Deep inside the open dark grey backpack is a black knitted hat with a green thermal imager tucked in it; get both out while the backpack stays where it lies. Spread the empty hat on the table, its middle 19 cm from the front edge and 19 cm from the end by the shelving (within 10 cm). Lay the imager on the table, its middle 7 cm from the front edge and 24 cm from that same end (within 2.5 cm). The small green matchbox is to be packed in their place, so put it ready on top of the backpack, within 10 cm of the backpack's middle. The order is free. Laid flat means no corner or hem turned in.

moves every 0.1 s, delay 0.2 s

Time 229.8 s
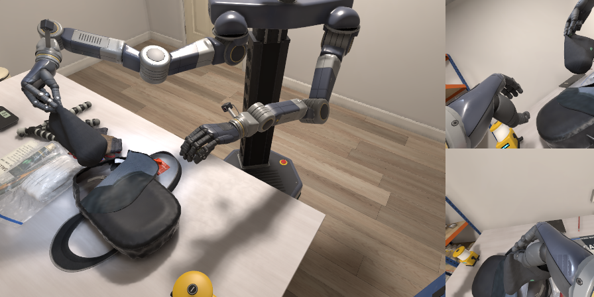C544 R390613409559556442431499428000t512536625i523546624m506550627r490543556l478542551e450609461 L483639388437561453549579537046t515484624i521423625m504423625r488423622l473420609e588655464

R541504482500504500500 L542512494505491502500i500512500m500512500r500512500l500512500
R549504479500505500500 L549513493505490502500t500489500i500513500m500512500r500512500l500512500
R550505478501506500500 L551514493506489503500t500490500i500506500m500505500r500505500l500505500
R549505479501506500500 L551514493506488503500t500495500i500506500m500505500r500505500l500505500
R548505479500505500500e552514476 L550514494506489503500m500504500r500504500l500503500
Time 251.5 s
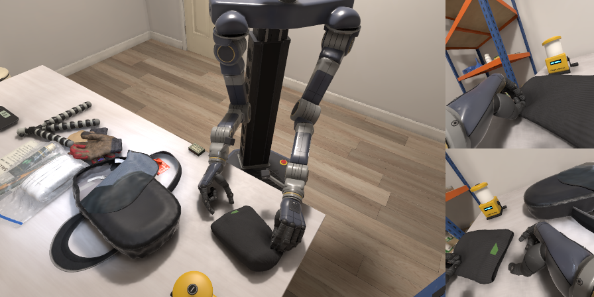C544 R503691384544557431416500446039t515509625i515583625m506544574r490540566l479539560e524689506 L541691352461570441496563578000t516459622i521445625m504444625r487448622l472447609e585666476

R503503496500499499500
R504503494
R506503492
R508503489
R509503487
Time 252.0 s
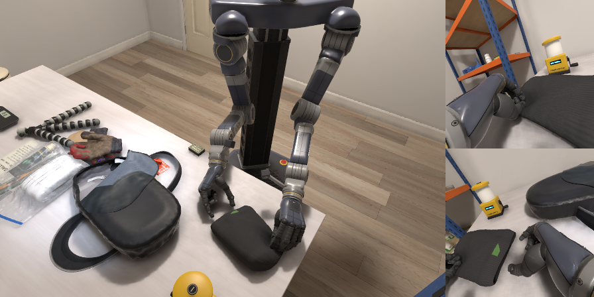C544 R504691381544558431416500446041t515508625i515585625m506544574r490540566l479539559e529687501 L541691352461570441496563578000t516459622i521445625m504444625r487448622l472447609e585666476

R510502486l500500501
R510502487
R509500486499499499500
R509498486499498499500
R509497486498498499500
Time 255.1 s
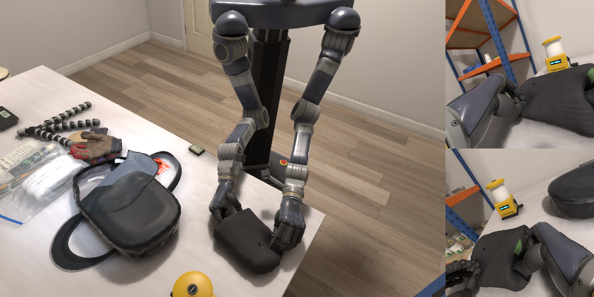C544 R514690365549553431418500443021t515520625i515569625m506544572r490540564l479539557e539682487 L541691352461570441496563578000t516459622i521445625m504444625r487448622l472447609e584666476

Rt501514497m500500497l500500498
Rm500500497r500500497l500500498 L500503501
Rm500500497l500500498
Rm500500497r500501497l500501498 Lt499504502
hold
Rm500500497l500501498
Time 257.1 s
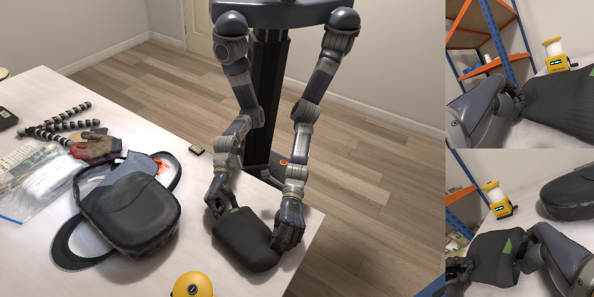C544 R508689374547556432418500443021t515521625i516568626m506546562r490543556l478541551e533686495 L541691352461570441496563577000t516459623i521445625m504444625r487448622l472448609e584666476

R487499527
R488498525
R489497525e432501535
R490497526
R489499529500499500500
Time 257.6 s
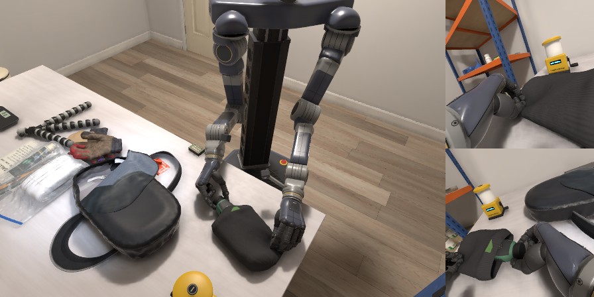C544 R500688388547557433418500443021t515521625i516568626m506546562r490543556l478541551e508689512 L541691352461570441496563577000t516459623i521445625m504444625r487448622l472448609e585666476

R489500532 L501503501
R490499534
R490499535500499500500
R490499534e477474538
R492499529
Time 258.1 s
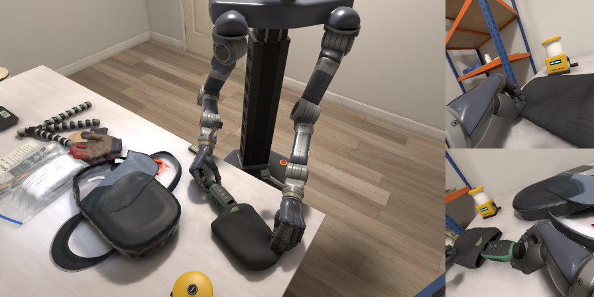C544 R494688405547557433418500442021t515521625i516568626m506546562r490543556l478541551e485679532 L541691352461570441496563577000t516459623i521445625m504444625r487448622l472448609e585666476

R495499522
R498499512500499500500
hold
hold
hold
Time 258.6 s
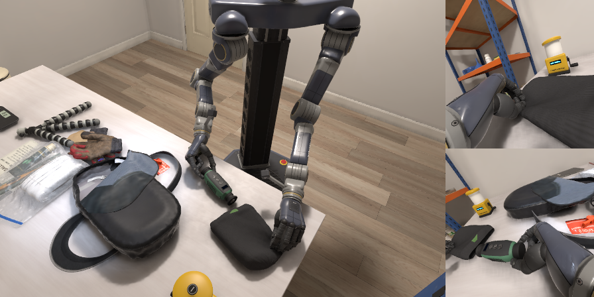C544 R491688416548557433419500441021t515521625i516568626m506546562r490543556l478541551e480671543 L541691352461570441496563577000t516459623i521445625m504444625r487448622l472448609e585666476

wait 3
R501500500
hold
hold
R501499501 L501502501
R505499505 L502497502t499506502i500498501m500497501r500498500l499497501
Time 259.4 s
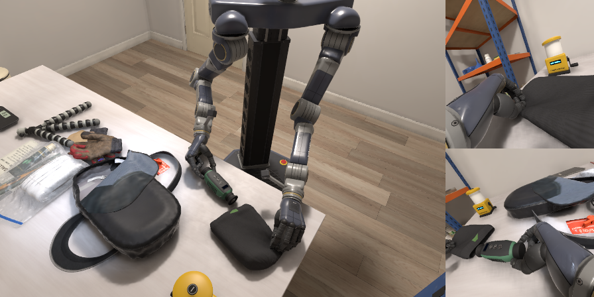C544 R491688416548557434419500441021t515521625i516568626m506546562r490543556l478541551e480671543 L541691352461570441496563577000t516459623i521445625m504444625r487448622l472448609e585666476

R510499509500499499500 L502491502t499514502i500489501m500489501r500488501l498490501
R515499513499499499500 L502483503t499521501i500481501m500485500r500478500l499481501
R518499515499498500500 L502477504t500520500i500481500m500485500l500479500
R519498513499498500500 L504475508499500501500t500515499m500488499r501489499
R520499507 L506475511t500507500m500493500r500493499l501491499
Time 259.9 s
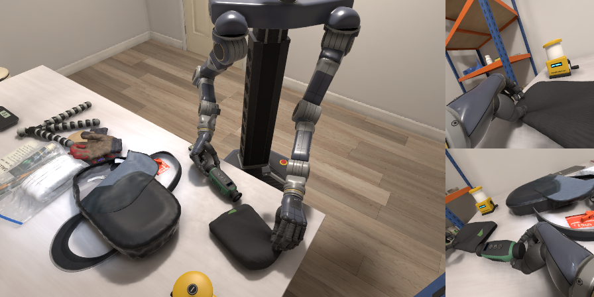C544 R497688421550556434420500440021t515521625i516568626m506546562r490543556l478541551e484670548 L542685353461571441496563578033t515477625i521428626m504430625r487430623l471430611e587668477

R522500498500499499500 L509476515498500502500t500502500l501495499
R524501491 L511476519497500502500
R525501487 L512476521497500502500
R523501486 L512475522496500503500
R520501487 L512475522496500503500
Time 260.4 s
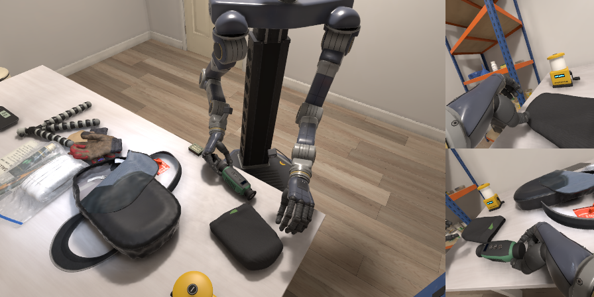C544 R509688419551556434421500439021t515521625i516568626m506546562r490543556l478541551e491675545 L546672361459567438494566575045t515483624i521423626m504423625r487423622l472420609e592675483

R517501490 L512476522497500502500
R512502493 L510480519497500502500
R508503495 L508485514
R506503497 L504491508
R504503499
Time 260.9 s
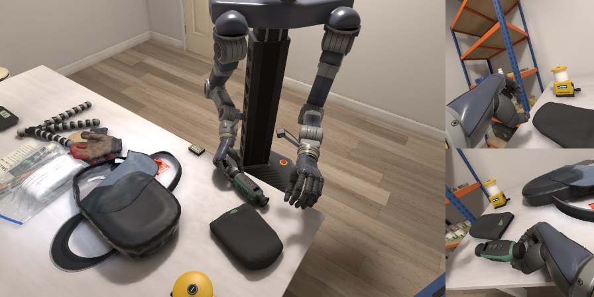C544 R516689413551556434421501439021t515521625i516568626m506546562r490543556l478541551e495680539 L552662371457562435491569571045t515483624i521423626m504423625r487423622l472420609e596680489

hold
hold
L501499501
R501499501
hold
hold
L501500500
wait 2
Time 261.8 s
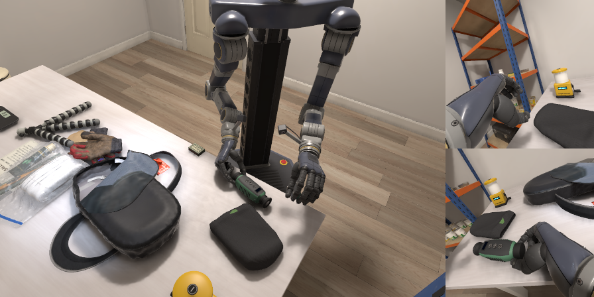C544 R518690412551556435421501439021t515521625i516568626m506546562r490543556l478541551e496681537 L552660372457562435491569571045t515483624i521423626m504423625r487423622l472420609e597681490

hold
Rt501508498i500492498
R499499502t500501500i500499500
R499499503t500498500i500502500
R499497503t500498500i501503500e496498501
R498491504t500497500i500504500e495499500
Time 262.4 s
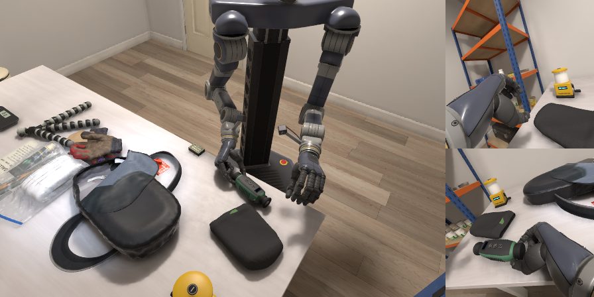C544 R517690413551556435421501439023t515520625i515570626m506546562r490543556l478541551e496680538 L552660371457562435491569571045t515483624i521423626m504423625r487423622l472420609e597680490

R498485505t500493500i500509500m500499503r500499502l500499501 L500500501
R497480506500501500500t501486500i500516500m500498507r500497503l501498505
R495478508500503501500t501480500i500521500m500498507r500498506l500499504
R492483513501508501500t500486500m500499507r500499504l500499503
R489489517502512501500m500500505l501499504
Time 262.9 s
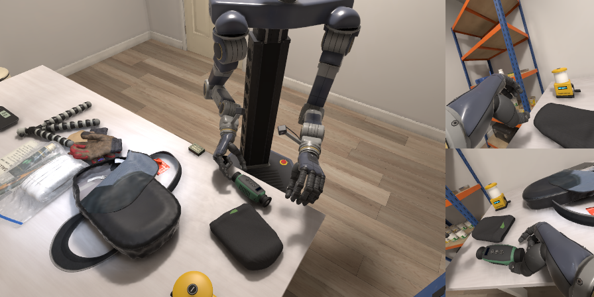C544 R515682415549556433420500441044t515506625i516587626m506543568r490540559l478540554e495680538 L552660371457562435491569571045t515483624i521423626m504423625r487423622l472420609e597681490

R487493518502516501500m500500504r500501504l501499504
R486496519502518501500l501500504
R485497520503518501500r500500502l500500502
R485497520503518501500r500500502
R486497520502518501500r500499501
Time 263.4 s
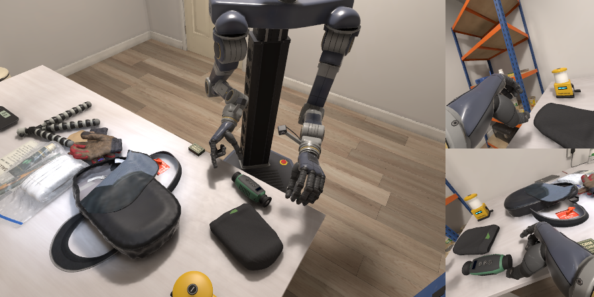C544 R507679425527560425406501467056t515498625i515595626m506543574r490541565l479539559e497679542 L552660371457562435491569571045t515483624i521423626m504423625r487423622l472420609e597681490

R486497519502519501500e500504492
R487497519503519500500e501507488
R487499519503518500500e504507488
R487502519503518500500r500500501
R487505519502518500500
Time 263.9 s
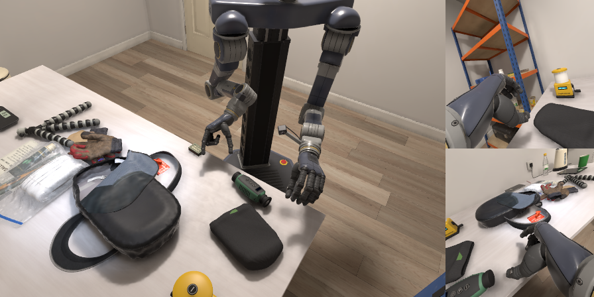C544 R497677435500563423400501501056t515498625i515595626m506543574r490540566l478539559e498680539 L552660371457562435491569571045t515483624i521423626m504423625r487423622l472420609e597680490

R487506519502518500500
R487507519502518500500
R487507518502519500500
R487507518501519500500
R487507518501518499500
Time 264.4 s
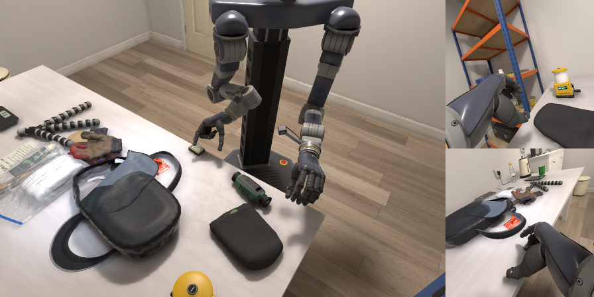C544 R489681446473566430407500536056t515498625i515595626m506543574r490540566l478539559e501683535 L552660371457562435491569571045t515483624i521423626m504423625r487423622l472420609e597680490

R487506518502518499500
R489505515502516500500e512504495
R492504512501512500500e513502498
R496502507e508501499
R499500503500502500500e503501499
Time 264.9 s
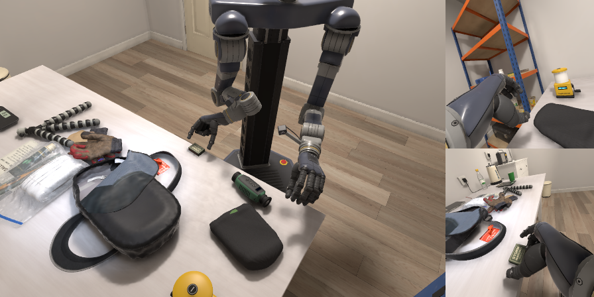C544 R482684454454568442422500562056t515498625i515595626m506543574r490540566l478539559e506684533 L552660371457562435491569571045t515483624i521423626m504423625r487423622l472420609e597680490

hold
hold
R499505499500501500500t500503500i499498500
R498511497i499497500
R498513497500501500500t501503500e508499504
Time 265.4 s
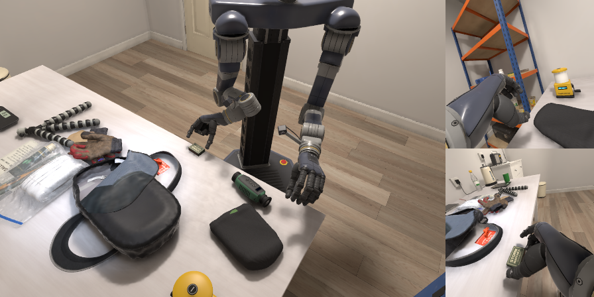C544 R481685455453568444423500564055t515499625i515595626m506543574r490540566l478539559e507684533 L552660371457562435491569571045t515483624i521423626m504423625r487423622l472420609e597681490

R498513498t500503500i500497500
R499510499t500503500
R500508500t500503500i500498500
R500504500t500503500i500497500
R500502501t500503500
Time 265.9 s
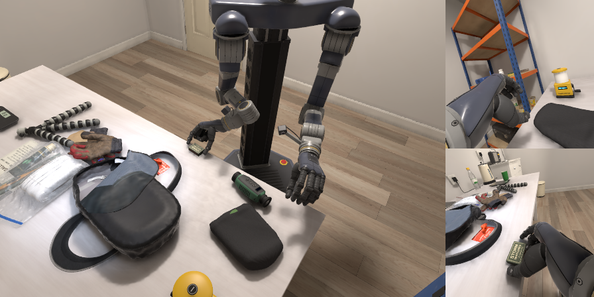C544 R480691453452568444424500565048t515503625i515591626m506543574r490540566l478539559e509684534 L552660371457562435491569571045t515483624i521423626m504423625r487423622l472420609e597681490

Rt500503500i500497500
Rt500503500i500497500
Rt500503500
Rt500503500i500497500
Rt500503500i500497500
Rt500503500
Rt500503500i500497500
